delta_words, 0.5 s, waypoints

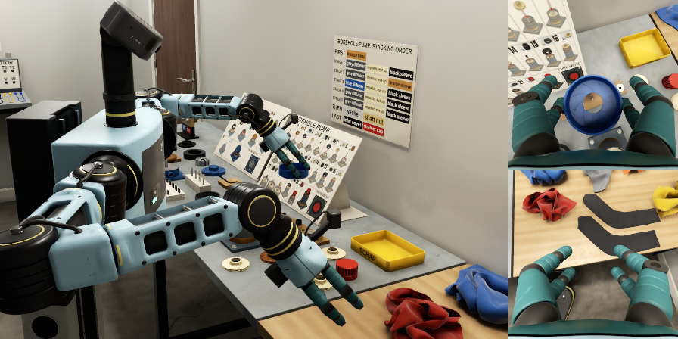R 132 468 805, 61 77 18, 28 0 -96, 56, tips 19 -36 131, 19 36 131, -19 36 131, -19 -36 131. L 129 497 1621, 63 77 9, 13 0 -99, 100, tips 19 58 131, 19 -58 132, -19 -50 132, -19 49 133. Base. Camera 708, 0 30 95, 100 0 0

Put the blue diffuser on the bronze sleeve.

R left 3 up 1 near 1 tipaway 0 open 1t500500500i500501500m500501500r500500500 L left 3 up 2 near 1 tipaway 0 open 1t500500501i500500500m500517501r500483501 B420454497
